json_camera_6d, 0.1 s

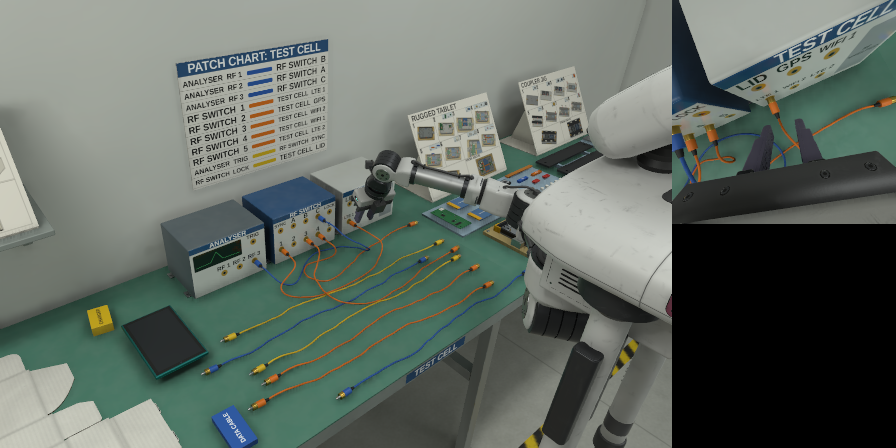R 81 -21 1520, -22 56 80, 89 -23 40, 31. Base. Camera 1666, 2 -85 -52
{"arm": {"position": [0.081, -0.021, 1.520], "rotation": [-0.411, -0.793, 0.449, 0.885, -0.230, 0.404], "gripper": 0.031}, "base": [0.000, 0.000, 0.000]}

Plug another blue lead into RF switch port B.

{"arm": {"position": [0.096, -0.021, 1.506], "rotation": [-0.275, -0.818, 0.505, 0.950, -0.151, 0.273], "gripper": 0.031}, "base": [0.000, 0.000, 0.000]}
